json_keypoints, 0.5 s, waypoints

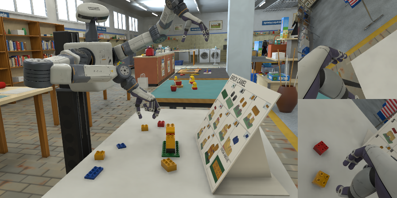R 440 -290 79, 0 -1 -100, 96 27 0, 45, tips 15 17 124, 24 77 126, 6 77 125, -10 40 66, -21 39 60. L 629 -11 409, 0 0 -100, -100 0 0, 96, tips 15 12 123, 21 -106 124, 4 -106 125, -13 -107 122, -28 -104 102. Base. Camera 715 -1287 383, -25 94 -22, 97 25 -4
{"right": {"points": [439.8, -289.1, 199.1, 408.8, -298.4, 79.0, 471.4, -281.1, 79.1], "thumb": [15.4, 16.7, 124.4], "index": [24.0, 76.6, 125.6], "middle": [6.0, 76.6, 125.0], "ring": [-9.7, 40.2, 66.0], "little": [-21.1, 38.8, 59.8]}, "left": {"points": [629.4, -10.7, 528.6, 571.4, -10.7, 408.7, 687.4, -10.7, 408.6], "thumb": [15.1, 12.0, 123.1], "index": [21.1, -105.7, 124.2], "middle": [4.0, -106.2, 125.3], "ring": [-12.5, -106.9, 121.5], "little": [-28.1, -104.4, 102.2]}, "base": [0.0, 0.0, 0.000]}

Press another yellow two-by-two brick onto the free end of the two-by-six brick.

{"right": {"points": [419.2, -262.9, 187.4, 388.5, -273.2, 67.4, 450.8, -254.4, 67.5], "thumb": [15.5, 16.0, 124.4], "index": [24.0, 77.4, 125.5], "middle": [6.0, 77.5, 125.0], "ring": [-9.7, 40.3, 66.1], "little": [-20.8, 38.7, 59.9]}, "left": {"points": [629.5, -10.7, 528.5, 571.5, -10.7, 408.5, 687.5, -10.7, 408.5]}}
